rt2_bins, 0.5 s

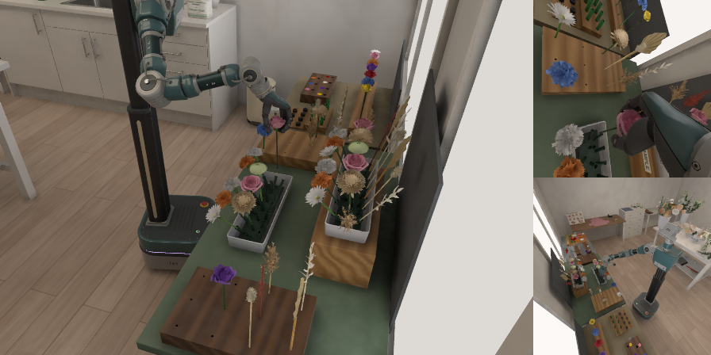R 505 -448 219, 1 -29 -96, 86 49 -14, 30, tips 15 24 124, 21 69 126, 4 68 125, -13 63 122, -28 65 109. Base. Camera 494 -1661 893, -1 81 -59, 100 3 3

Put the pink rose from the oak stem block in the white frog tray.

0 124 112 120 126 127 124 181 128 128 128 128 128 128 128 128 128 128 128 128 128 128 128 128 128 128
